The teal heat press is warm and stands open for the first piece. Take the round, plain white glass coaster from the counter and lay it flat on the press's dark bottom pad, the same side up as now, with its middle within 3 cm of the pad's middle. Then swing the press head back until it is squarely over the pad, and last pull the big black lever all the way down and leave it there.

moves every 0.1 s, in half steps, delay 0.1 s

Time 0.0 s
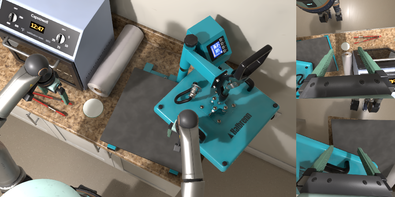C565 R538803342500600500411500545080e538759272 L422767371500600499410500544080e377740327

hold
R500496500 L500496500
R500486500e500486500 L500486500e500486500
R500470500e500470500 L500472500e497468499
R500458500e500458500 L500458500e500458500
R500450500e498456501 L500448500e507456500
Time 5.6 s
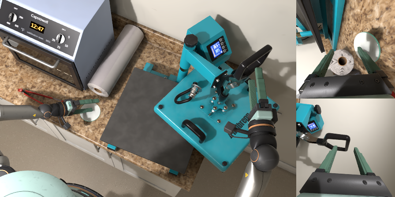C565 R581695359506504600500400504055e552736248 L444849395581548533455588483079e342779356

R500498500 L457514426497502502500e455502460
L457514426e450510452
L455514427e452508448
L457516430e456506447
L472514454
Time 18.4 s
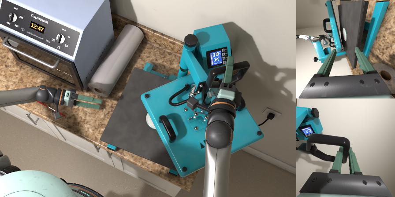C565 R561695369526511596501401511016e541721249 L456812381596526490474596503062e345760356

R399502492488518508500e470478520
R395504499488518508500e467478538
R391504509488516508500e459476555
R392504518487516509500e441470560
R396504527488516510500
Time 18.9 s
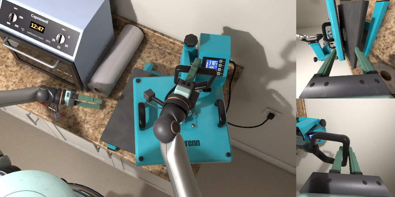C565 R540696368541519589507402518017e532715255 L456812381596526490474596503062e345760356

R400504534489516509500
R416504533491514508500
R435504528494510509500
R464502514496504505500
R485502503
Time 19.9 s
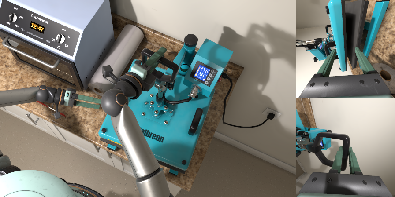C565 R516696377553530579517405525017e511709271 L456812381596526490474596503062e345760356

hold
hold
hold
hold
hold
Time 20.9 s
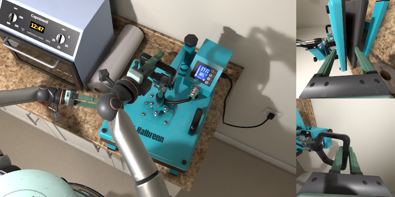C565 R513697372556529578517404524018e511708267 L456812382596526490474596503062e345760356

R448554424498514504500e516502492
R454560432499514503500e502496484
R457572437499514503500
R459580443499514503500
R464588452499514506500
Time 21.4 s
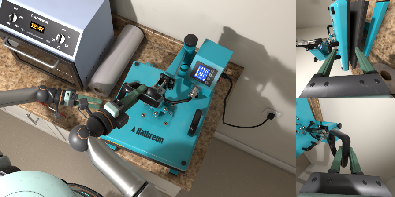C565 R501711351566528570518404521021e513707263 L456812381596526490474596503062e345760356

R470588462501514504500
R476596470501516504500
R480598477502516503500
R489596486502514503500e470502531
R494596494501512504500e464502528
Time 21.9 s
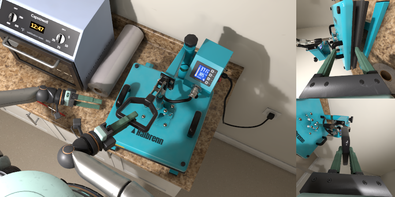C565 R495736341575527560521404518021e508706266 L456812381596526490474596503062e345760356

R498586501502512503500e466504532
R502576506502510503500e473510539
R504568509500508507500e485514539
R506572513497508509500
R510574515494506509500
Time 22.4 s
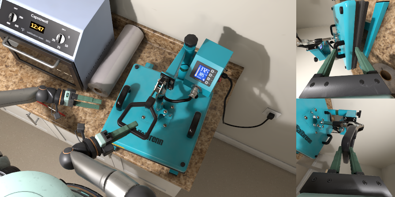C565 R496754341582524553520403513022e499707274 L456812381596526490474596503062e345760356

R512574518494506509500
R514574522494504509500
R516576525494504509500
R517578527492504510500
R520578527492504510500
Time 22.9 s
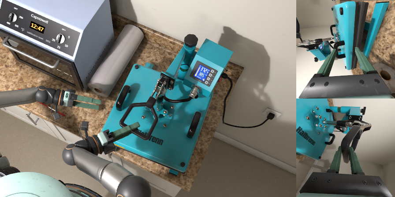C565 R497763343585523548520403510022e496711282 L455812381596526490474597503062e345760356

R521576529494504509500
R523572528495504508500
R525570531495506508500
R525564531497506507500
R522550526499504506500
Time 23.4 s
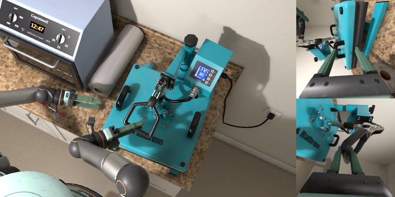C565 R501774349587525543522403512022e495716290 L456812381596526490474597503062e345760356

R515530516
R510522508
hold
hold
hold
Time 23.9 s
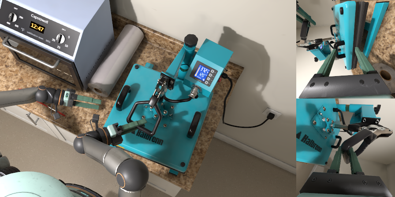C565 R503778352587525542522403512022e495719293 L455812381596526490474597503062e345760356

R503510505
R498500501499502506523
R498498501
hold
hold
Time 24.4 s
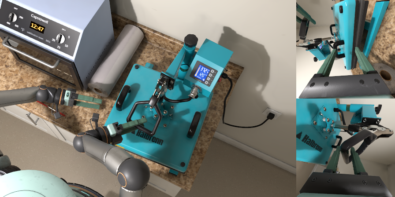C565 R503778352587527541524404512037e495719293 L456812381596526490474596503062e345760356

hold
hold
R496500498
R481492481
R464486464
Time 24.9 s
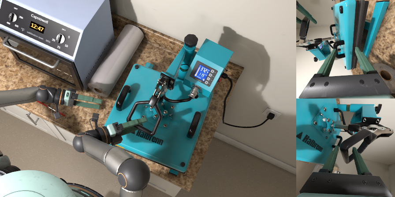C565 R502778352587528541525404512045e495719293 L456812381596526490474596503062e345760356

R451488458
R445494459
R438500464e452498496
R439506468
R458504480
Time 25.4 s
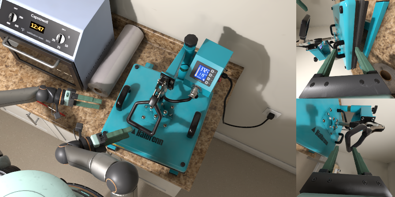C565 R488776341587528541525404512045e487716290 L456812381596526490474596503062e345760356

hold
hold
hold
hold
hold
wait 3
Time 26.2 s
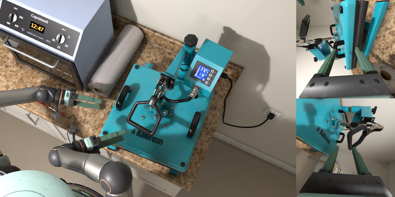C565 R484776340587528541525404512045e483717290 L456812381596526490474596503062e345760356

hold
hold
hold
hold
hold
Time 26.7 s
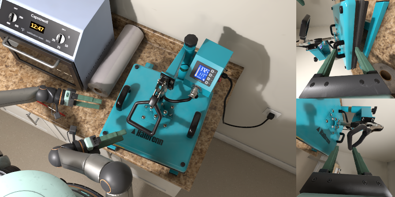C565 R484776340587528541525404512045e483717290 L456812381596526490474596503062e345760356

hold
hold
hold
hold
hold
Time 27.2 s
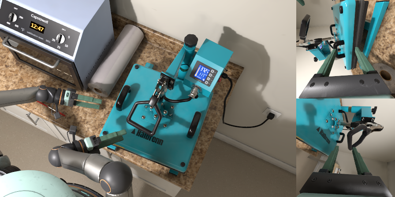C565 R484776340587528541525404512045e483717290 L456812381596526490474596503062e345760356

done
